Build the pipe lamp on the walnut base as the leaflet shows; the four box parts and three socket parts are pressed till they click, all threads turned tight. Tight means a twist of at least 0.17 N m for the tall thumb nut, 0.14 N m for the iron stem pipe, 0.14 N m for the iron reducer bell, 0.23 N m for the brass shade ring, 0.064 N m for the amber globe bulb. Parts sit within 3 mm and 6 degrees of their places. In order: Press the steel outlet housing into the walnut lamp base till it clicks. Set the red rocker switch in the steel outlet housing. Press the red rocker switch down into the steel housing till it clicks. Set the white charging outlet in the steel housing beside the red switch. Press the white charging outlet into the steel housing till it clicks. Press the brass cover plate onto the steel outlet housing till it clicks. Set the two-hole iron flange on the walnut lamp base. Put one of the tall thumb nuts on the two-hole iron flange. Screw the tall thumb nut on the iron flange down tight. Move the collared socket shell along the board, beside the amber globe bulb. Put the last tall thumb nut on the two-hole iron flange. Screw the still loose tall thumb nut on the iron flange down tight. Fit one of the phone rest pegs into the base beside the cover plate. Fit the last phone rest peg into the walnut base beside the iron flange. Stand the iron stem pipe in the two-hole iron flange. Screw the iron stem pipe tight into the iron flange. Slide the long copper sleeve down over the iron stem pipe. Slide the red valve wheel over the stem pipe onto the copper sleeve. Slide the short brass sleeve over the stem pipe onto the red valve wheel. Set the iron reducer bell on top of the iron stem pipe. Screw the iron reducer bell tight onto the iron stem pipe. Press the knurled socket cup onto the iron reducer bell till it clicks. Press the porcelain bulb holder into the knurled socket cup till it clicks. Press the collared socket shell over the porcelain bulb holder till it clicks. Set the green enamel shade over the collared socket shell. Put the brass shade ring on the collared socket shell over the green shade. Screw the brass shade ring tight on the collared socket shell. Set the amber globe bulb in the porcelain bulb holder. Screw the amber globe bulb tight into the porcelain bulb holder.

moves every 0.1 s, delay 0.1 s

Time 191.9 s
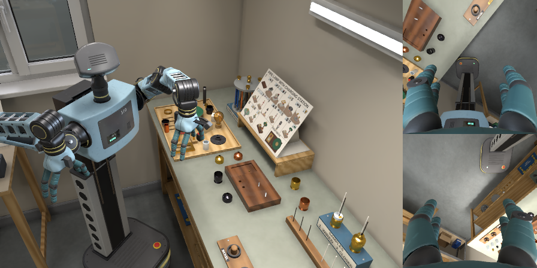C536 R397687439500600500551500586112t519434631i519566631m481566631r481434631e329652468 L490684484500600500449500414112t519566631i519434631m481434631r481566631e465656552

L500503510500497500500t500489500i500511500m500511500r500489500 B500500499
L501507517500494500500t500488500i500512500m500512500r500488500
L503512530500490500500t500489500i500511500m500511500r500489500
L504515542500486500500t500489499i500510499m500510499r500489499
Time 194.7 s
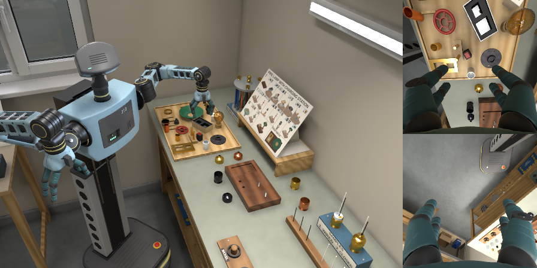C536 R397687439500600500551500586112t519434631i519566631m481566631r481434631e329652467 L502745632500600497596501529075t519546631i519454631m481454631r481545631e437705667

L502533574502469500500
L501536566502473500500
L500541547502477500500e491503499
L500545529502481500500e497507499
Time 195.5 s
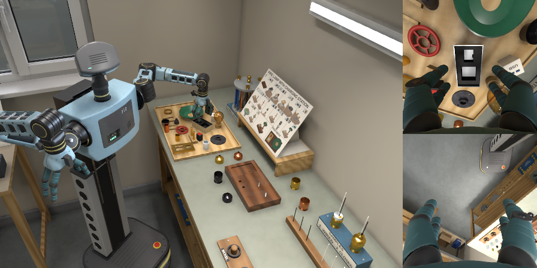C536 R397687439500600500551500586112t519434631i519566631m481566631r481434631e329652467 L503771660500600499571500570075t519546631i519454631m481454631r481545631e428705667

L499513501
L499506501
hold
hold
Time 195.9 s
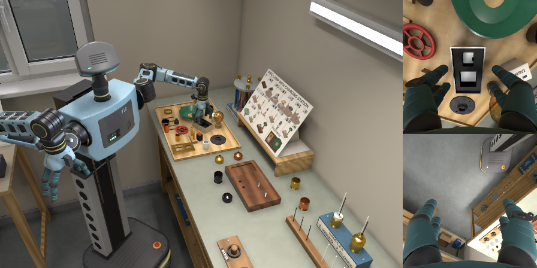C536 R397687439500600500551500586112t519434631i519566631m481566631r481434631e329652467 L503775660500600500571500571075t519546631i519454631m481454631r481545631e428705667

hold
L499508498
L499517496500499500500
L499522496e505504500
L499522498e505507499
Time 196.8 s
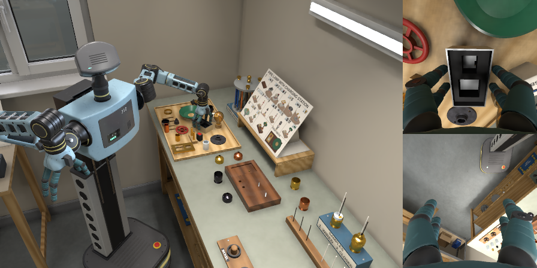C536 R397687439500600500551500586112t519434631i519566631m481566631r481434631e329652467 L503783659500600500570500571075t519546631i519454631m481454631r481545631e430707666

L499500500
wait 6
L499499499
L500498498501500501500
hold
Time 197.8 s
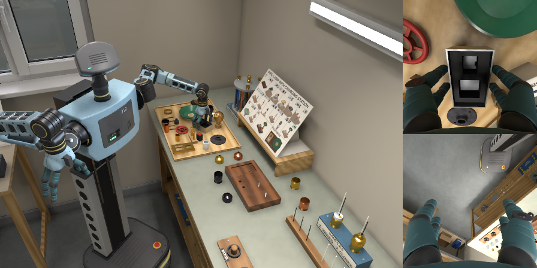C536 R397687439500600500551500586112t519434631i519566631m481566631r481434631e329652467 L503784659500600500570500571075t519546631i519454631m481454631r481545631e430707666

L500499499
L500500500500500500500
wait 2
Lt500494500i500506500m500506500r500494500
Lt500488500i500512500m500512500r500488500
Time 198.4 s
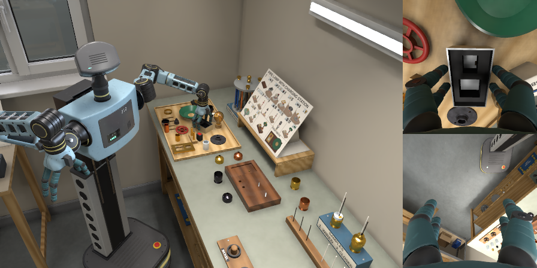C536 R397687439500600500551500586112t519434631i519566631m481566631r481434631e329652467 L503783659500600500570500571075t519546631i519454631m481454631r481545631e430707667

hold
Li500511499m500511499r500489499
Lt500485497i500525495m500525495r500475495
Lt500475494i500540488m500540488r500461488
Lt500473493i500541486m500541486r500459486
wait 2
L499498499t500475494r500461487
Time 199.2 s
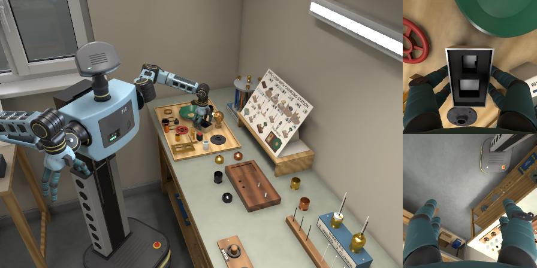C536 R397687439500600500551500586112t519434631i519566631m481566631r481434631e329652467 L503784659500600500570500571057t519536631i519463631m481463631r481536631e430707667

L499497499i500540487m500540487
L499491500
L500482500
L500470500
L500460499500501500500e494496500
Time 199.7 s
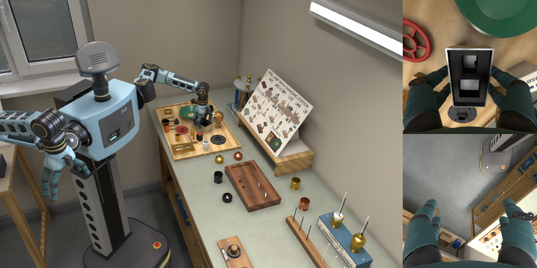C536 R397687439500600500551500586112t519434631i519566631m481566631r481434631e329652467 L503779659500600500570500571057t519536631i519463631m481463631r481536631e429706667

L499447499500503500500e493495500
L501439496500507500500e495493501
L508440482500516500500e507492502
L517450464500525500500e525493502
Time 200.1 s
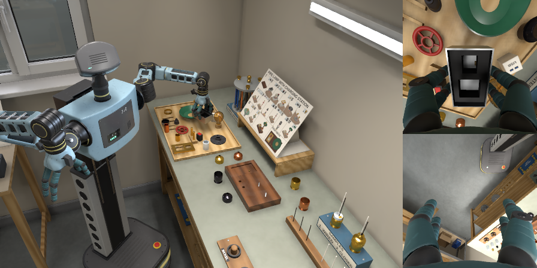C536 R397687439500600500551500586112t519434631i519566631m481566631r481434631e329653467 L503761658500600500575500566057t519536631i519463631m481463631r481536631e428704667

L526469445500533500500e538492502
L532487434500536501500e552493499
L534500428500539500500e558494495
L534507426499540500500t500476494i500539487m500539487r500462487
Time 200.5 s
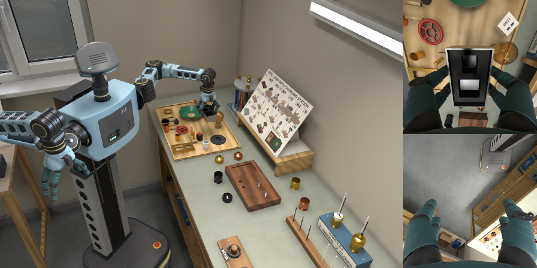C536 R397687439500600500551500586112t519434631i519566631m481566631r481434631e329652467 L513754639500600501595500532057t519536631i519463631m481463631r481536631e443701667

L534510426499542500500
L533511426499543500500
L534511426499544500500
L534511426499544499500
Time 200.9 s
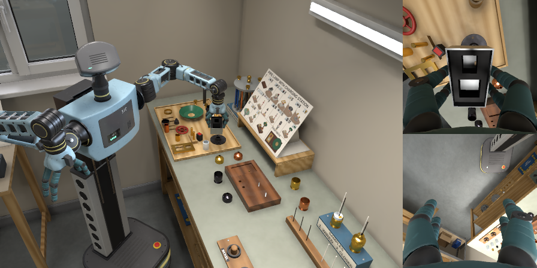C536 R397687439500600500551500586112t519434631i519566631m481566631r481434631e329652467 L523757617499600501600501490057t519536631i519463631m481463631r481536631e459698663

L534511426499544499500
L534511427499543499500
L533511428499541499500
Re501500500 L533511429499539499500e549494441
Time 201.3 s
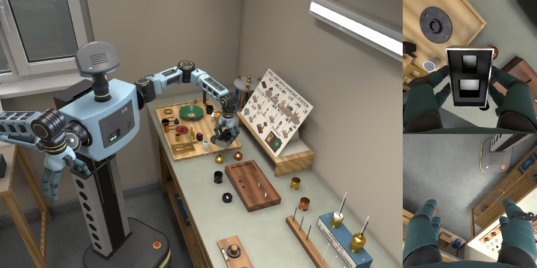C536 R397687439500600500551500586112t519434631i519566631m481566631r481434631e329652467 L535761593499600501583501444057t519536631i519463631m481463631r481536631e481695650

L531510433499536499500
L529509438499532499500
L525508446499527498500
L521508453499523498500
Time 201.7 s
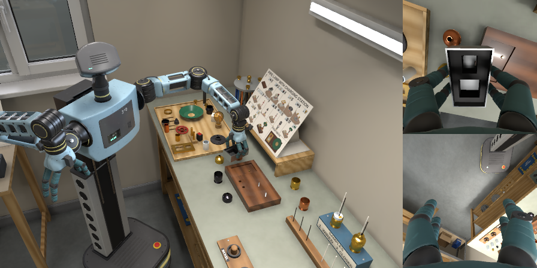C536 R397687439500600500551500586112t519434631i519566631m481566631r481434631e329652467 L545765571498600501553501416057t519536631i519463631m481463631r481536631e496694630

L516512466499518499500
L511515477499514499500
L506517489
L503515496
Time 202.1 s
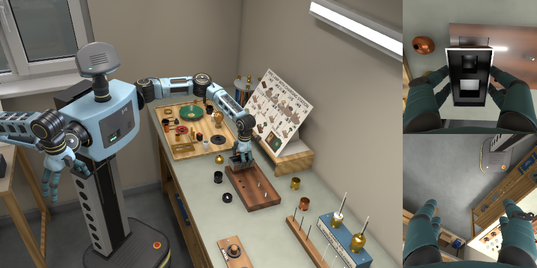C536 R397687439500600500551500586112t519434631i519566631m481566631r481434631e329652467 L551769560499600500535501406057t519536631i519463631m481463631r481536631e501696616

L501510500500501499500
hold
hold
hold
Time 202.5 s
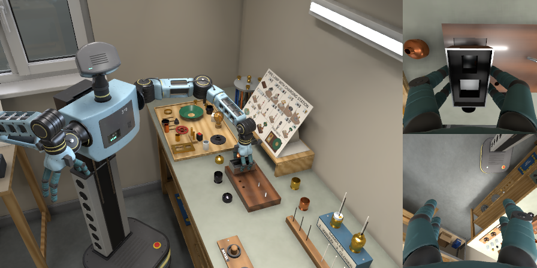C536 R397687439500600500551500586112t519434631i519566631m481566631r481434631e329653467 L551773559500600500533500406057t519536631i519463631m481463631r481536631e501698614

L499499500
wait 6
L504501503498500498500
L508504505497500496500
L508506505497500496500
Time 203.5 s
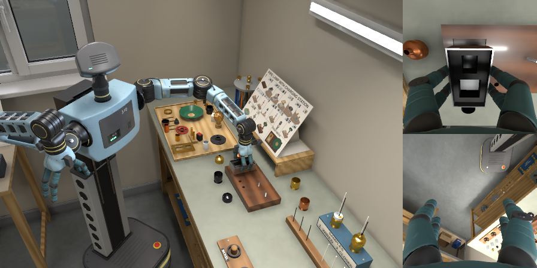C536 R397687439500600500551500586112t519434631i519566631m481566631r481434631e329652467 L552773559501600499533499406057t519536631i519463631m481463631r481536631e501698614

L504506503
L501504501
hold
hold
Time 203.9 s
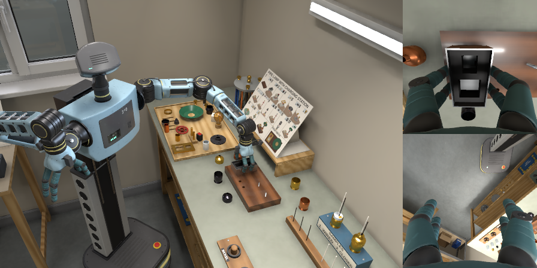C536 R397687439500600500551500586112t519434631i519566631m481566631r481434631e329652467 L554776560503600497533496406057t519536631i519463631m481463631r481536631e501699615

hold
L499498501
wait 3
L499498501
hold
hold
L499499501
L499500501
L498501501
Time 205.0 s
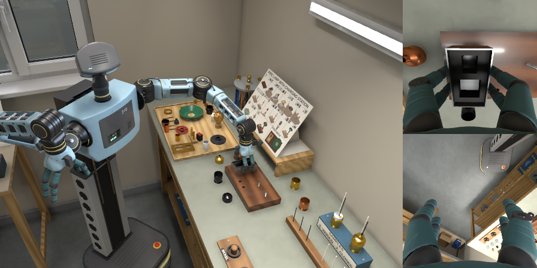C536 R397687439500600500551500586112t519434631i519566631m481566631r481434631e329652467 L554776560503600497533496406057t519536631i519463631m481463631r481536631e501699615

L497500502
L496500502
hold
hold
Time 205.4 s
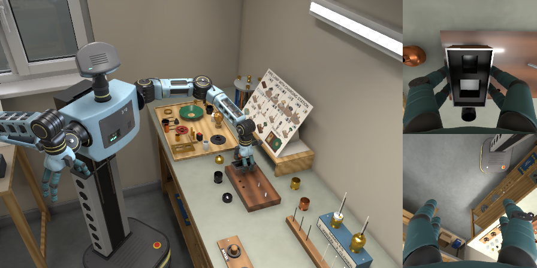C536 R397687439500600500551500586112t519434631i519566631m481566631r481434631e329652467 L554776560504600497533496406057t519536631i519463631m481463631r481536631e501699615

L498500501501500500500
L499501501502500501500
L499501500502500502500
L500502500502500503500
L500503500502500502500
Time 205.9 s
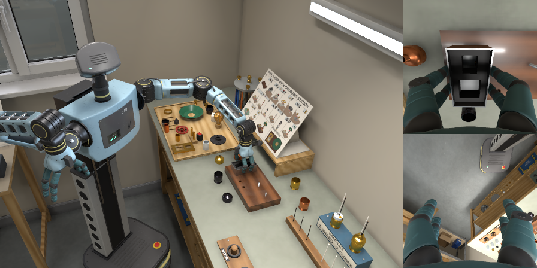C536 R397687439500600500551500586112t519434631i519566631m481566631r481434631e329653467 L554776560503600498533498406057t519536631i519463631m481463631r481536631e501699614

L500503500
L500501500501500501500
hold
hold
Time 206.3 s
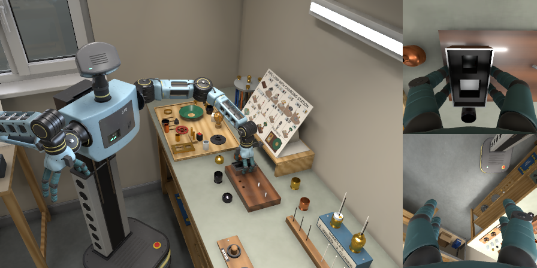C536 R397687439500600500551500586112t519434631i519566631m481566631r481434631e329652467 L554777560501600500533500406057t519536630i519463631m481463631r481536631e502700612

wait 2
L499500501t500471492i500546482m500546482r500456483
L499502501t500470492i500547481m500547481r500454482
L499503501
L499505501r500454481
L499506501
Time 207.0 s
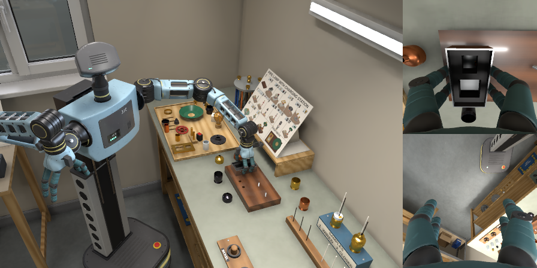C536 R397687439500600500551500586112t519434631i519566631m481566631r481434631e329652467 L554778560500600500533500406057t519536630i519463631m481463631r481536631e502700611

L499507501
L499509501
L500510501
L500511501
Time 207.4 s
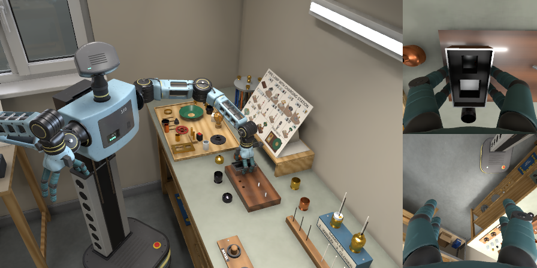C536 R397687439500600500551500586112t519434631i519566631m481566631r481434631e329652467 L554778560501600500533500406057t519536630i519463631m481463631r481536631e502700611

L500513501
L500514501
L499515501
L499516501
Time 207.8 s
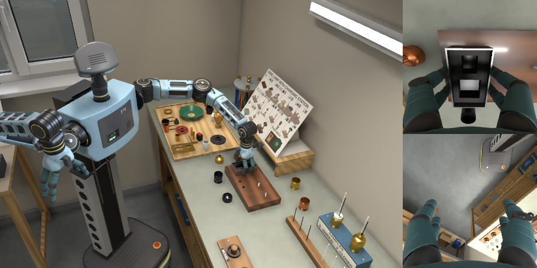C536 R396687439500600500551500586112t519434631i519566631m481566631r481434631e329652467 L554778560501600500533500406057t519536630i519463631m481463631r481536631e502701611

L501501501
hold
hold
hold
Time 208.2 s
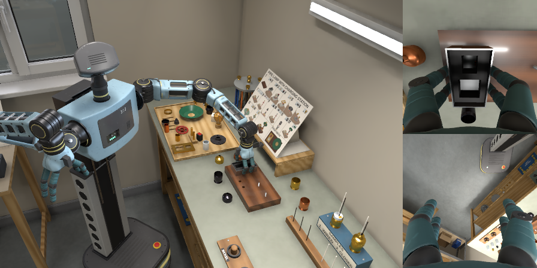C536 R397687439500600500551500586112t519434631i519566631m481566631r481434631e329652467 L554778560500600501533501406057t519536630i519463631m481463631r481536631e502701611

hold
hold
L500499501
hold
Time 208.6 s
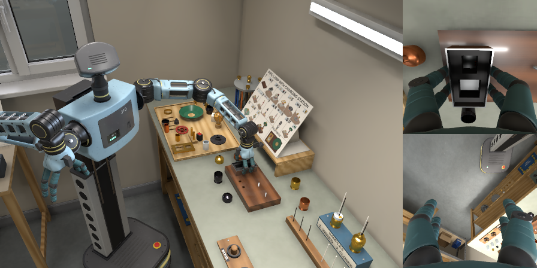C536 R397687439500600500551500586112t519434631i519566631m481566631r481434631e329652467 L554778560500600500533500406057t519536630i519463631m481463631r481536631e502701611

hold
hold
L499499501
R499500501
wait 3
